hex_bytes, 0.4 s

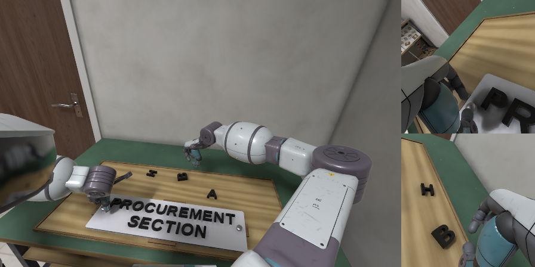R -18 569 771, -1 100 0, -58 0 81, 9, tips 24 37 134, 26 79 136, 9 54 93. L -388 651 548, 0 100 0, 80 0 -60, 9, tips 24 -37 133, 26 -78 135, 9 -54 92. Base. Camera 689, 2 46 89, 100 -5 0

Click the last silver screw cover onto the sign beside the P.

800800800800800800EC9800800800800800800800800800800800821800800800FFB8017ED801810841801800800800800800800
